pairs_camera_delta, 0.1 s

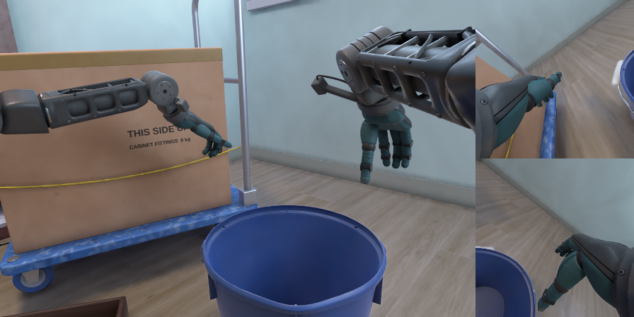R 262 19 603, 5 96 27, 69 -23 68, 96, tips 15 -12 123, 21 106 124, 4 106 125, -13 107 122. L -92 6 859, 4 97 26, -68 21 -70, 0, tips 65 -96 80, 23 -81 105, 4 -84 111, -13 -79 106. Camera 645, -5 -96 -27

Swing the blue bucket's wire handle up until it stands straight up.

R: position x=+35 y=-8 z=-14 | L: position x=+23 y=+9 z=-9 rotation rx=-3.2 ry=-4.7 rz=+1.3 thumb thumb_x=+0 thumb_y=+0 thumb_z=+0 index index_x=+0 index_y=+0 index_z=+1 middle middle_x=+0 middle_y=+0 middle_z=+0 ring ring_x=+0 ring_y=+0 ring_z=+0
